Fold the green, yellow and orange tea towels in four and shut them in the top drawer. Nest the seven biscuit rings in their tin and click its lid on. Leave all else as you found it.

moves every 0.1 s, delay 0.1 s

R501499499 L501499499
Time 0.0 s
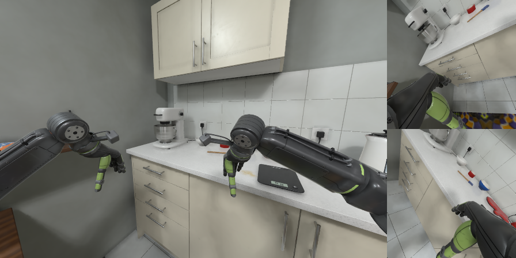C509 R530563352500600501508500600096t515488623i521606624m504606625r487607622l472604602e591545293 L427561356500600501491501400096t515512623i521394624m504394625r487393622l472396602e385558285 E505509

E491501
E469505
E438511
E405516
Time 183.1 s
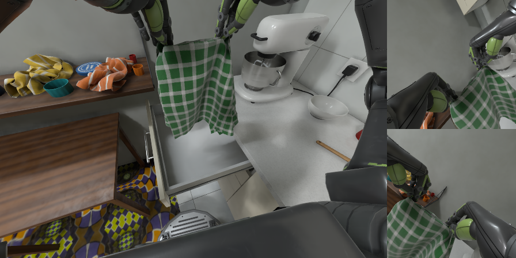C550 R517523339470590531454458578000t511553621i523555627m504566625r488553620l473556609e603537304 L485524329513590541493542410000t510445618i522452625m505431624r487445622l472444609e406522284 E488550

R500478499e500480500 L499478498e500480500
R499479498e500480500 L499480499e499481500
R499480498e500481500 L499480499e499481500
R499484498e502483499 L498483498e498483501
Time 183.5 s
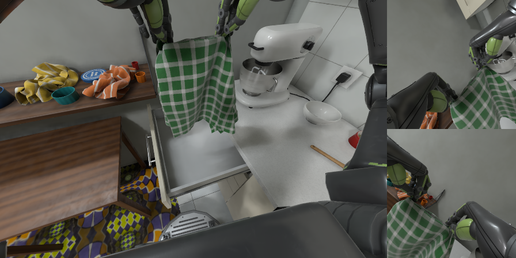C550 R517522339470590531454458578000t511553621i523555627m504566625r488553620l473556609e603536304 L485523329513590541493542409000t510445618i522452625m505431624r487445622l472444609e406521284 E488550

R500491498e502489499 Le498490501
R500497499 L499498498
hold
L499498498
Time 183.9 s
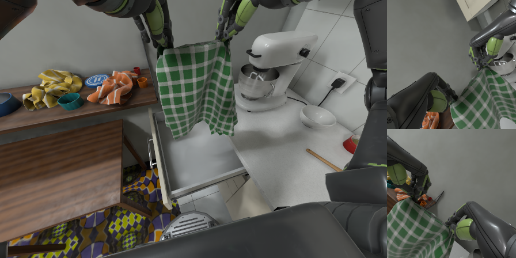C550 R517525339470590531454458578000t511553621i523555627m504566625r488553620l473556609e604538303 L485525329513590541493542410000t510445618i522452625m505431624r487445622l472444609e406522284 E488550

hold
hold
hold
B500503500
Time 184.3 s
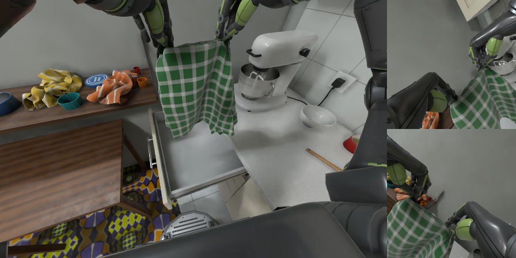C550 R517525339470590531454458578000t511553621i523555627m504566625r488553620l473556609e604538304 L485524329513590541493542410000t510445618i522452625m505431624r487445622l472444609e406522284 E488550

B499509501
B497516501
B496522501
B496528501
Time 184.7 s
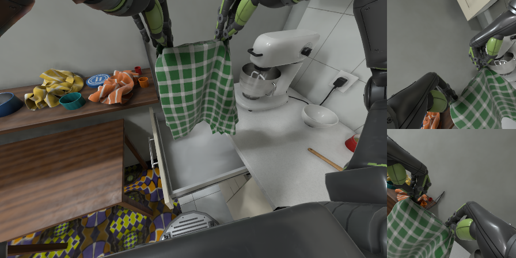C550 R516525339470590530454458578000t511553621i523555627m504566625r488553620l473556609e602537303 L485525329513590541492542409000t510445618i521452625m505431624r487445622l472444609e404522283 E488550

R497498497 B495533502
B494538503
B493543503
B493548503
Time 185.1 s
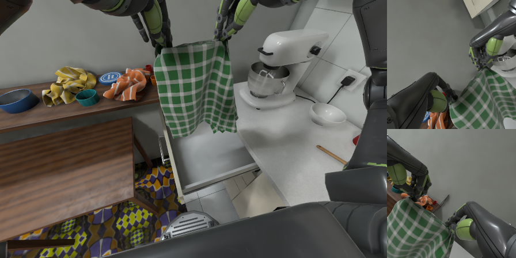C550 R516524339470590531454458578000t511553621i523555627m504566625r488553620l473556609e603537304 L485524329513590541493542410000t510445618i521452625m505431624r487445622l472444609e405522284 E488550

B492552503
B491556503
B490560503
B490563504
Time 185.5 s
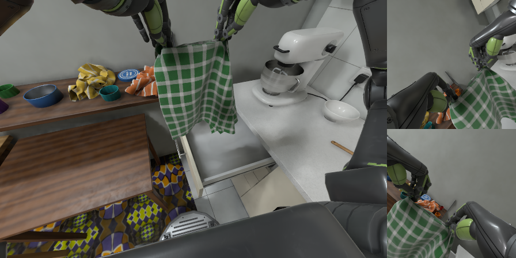C550 R516525339470590531454458578000t511553621i523555627m504566625r488553620l473556609e603537304 L485525329513590541493542410000t510445618i521452625m505431624r487445622l472444609e405522284 E488550

B490565504
B490567504
B489568504
B489569504
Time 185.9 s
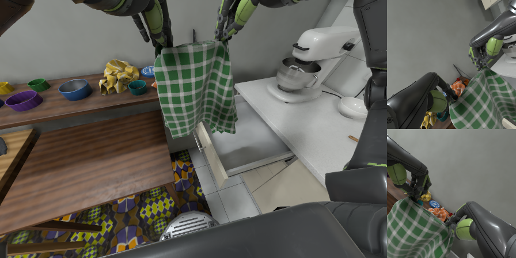C550 R517524339470590531454458578000t511553621i523555627m504566625r488553620l473556609e603537304 L485524329513590541493542410000t510445618i521452625m505431624r487445622l472444609e405522284 E488550

B489570504
B489569504
B489568505
B489568505
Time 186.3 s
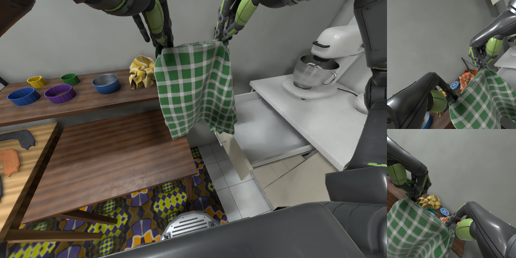C550 R517524339470590531454458578000t511553621i523555627m504566625r488553620l473556609e604538304 L485524329513590541493542410000t510445618i522452625m505431624r487445622l472444609e406522284 E488550

B490566504
Ri496476490 B490563503
B491560503
Rm500494498 B491557504
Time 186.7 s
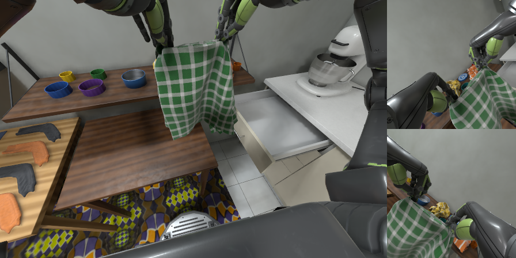C550 R517524339470590531454458578000t511553621i523555627m504566625r488553620l473556609e604538304 L485524329513590541493542410000t510445618i522452625m505431624r487445622l472444609e406522284 E488550

Rt508522488 B492553504
B492549503
B493545502
Rl500499500 B494540502
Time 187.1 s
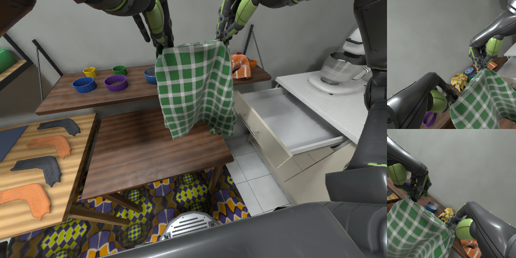C550 R517524339470590531454458578000t510553621i522555627m504566625r488553620l473556609e604538304 L485524329513590541493542410000t510445618i522452625m505431624r487445622l472444609e406522284 E488550

B495535502
B495529502
B496523501
B497517501
